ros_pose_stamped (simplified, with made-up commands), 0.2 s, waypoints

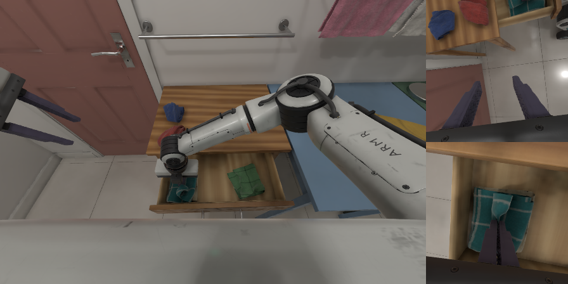R 327 128 752, 0 10 -99, 3 -99 -10, 3. L 392 403 1012, 26 -17 -95, -97 -3 -26, 60. Base. Head 0 56. Camera 141 0 1324, 56 0 -83, 0 -100 0
right_pose: {position: {x: 0.3270, y: 0.1285, z: 0.7520}, orientation: {x: -0.999, y: -0.016, z: 0.001, w: 0.051}}
right_gripper: {position: 0.0027}
left_pose: {position: {x: 0.3916, y: 0.4034, z: 1.0118}, orientation: {x: -0.700, y: 0.697, z: -0.152, w: 0.033}}
left_gripper: {position: 0.0603}
base: {forward: 0.0000, left: 0.0000, turn_left: 0.000}
head: {pan: 0.000, tilt: 0.979}

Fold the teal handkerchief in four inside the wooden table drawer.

right_pose: {position: {x: 0.3269, y: 0.1316, z: 0.7462}, orientation: {x: -0.999, y: -0.016, z: 0.000, w: 0.052}}
right_gripper: {position: 0.0033}
left_pose: {position: {x: 0.3918, y: 0.4032, z: 1.0119}, orientation: {x: -0.700, y: 0.697, z: -0.152, w: 0.032}}
head: {pan: 0.000, tilt: 0.976}
